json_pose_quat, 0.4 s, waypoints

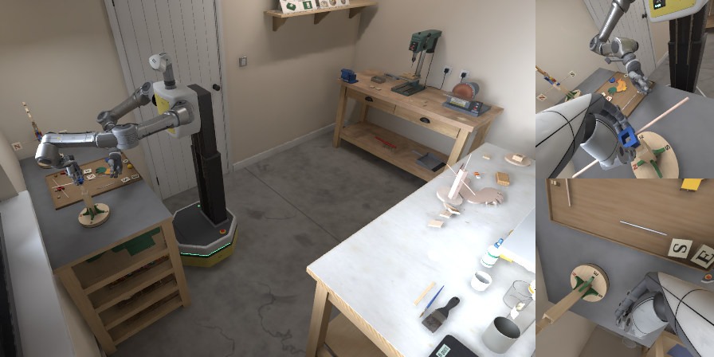R 526 98 1020, 37 92 -10, 1 -11 -99, 0, tips 18 45 133, 26 56 135, 7 53 135, -11 45 65. L 698 191 1114, -7 17 -98, 42 90 13, 29, tips 15 -29 134, 26 -75 135, 7 -75 135, -11 -47 60. Base. Camera 750 1804 2081, -50 -63 -59, -78 62 0
{"right": {"position": [0.526, 0.098, 1.020], "rotation": [0.656, -0.731, 0.122, -0.142], "gripper": 0.000, "thumb": [0.018, 0.045, 0.133], "index": [0.026, 0.056, 0.135], "middle": [0.007, 0.053, 0.135], "ring": [-0.011, 0.045, 0.065]}, "left": {"position": [0.698, 0.191, 1.114], "rotation": [0.054, -0.210, -0.973, -0.077], "gripper": 0.029, "thumb": [0.015, -0.029, 0.134], "index": [0.026, -0.075, 0.135], "middle": [0.007, -0.075, 0.135], "ring": [-0.011, -0.047, 0.060]}, "base": [0.000, 0.000, 0.000]}

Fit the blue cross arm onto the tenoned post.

{"right": {"thumb": [0.018, 0.047, 0.133], "index": [0.025, 0.054, 0.135]}, "left": {"position": [0.696, 0.191, 1.108], "rotation": [0.054, -0.214, -0.972, -0.077], "gripper": 0.014, "thumb": [0.015, -0.046, 0.130], "index": [0.025, -0.066, 0.133], "middle": [0.006, -0.067, 0.132]}}
